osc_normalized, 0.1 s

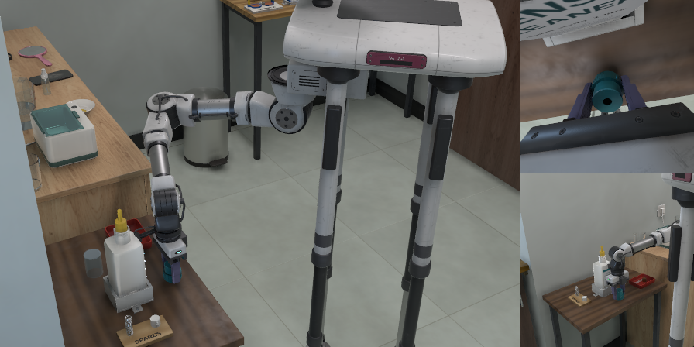R 497 344 29, -1 -1 -100, 66 -76 1, 46. Base. Camera 26 1685 1204, 15 -84 -53, -98 -18 1

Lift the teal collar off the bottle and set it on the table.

[0.000, -0.004, -0.020, 0.012, -0.010, -0.007, -0.12, 0.000, 0.000, 0.000]
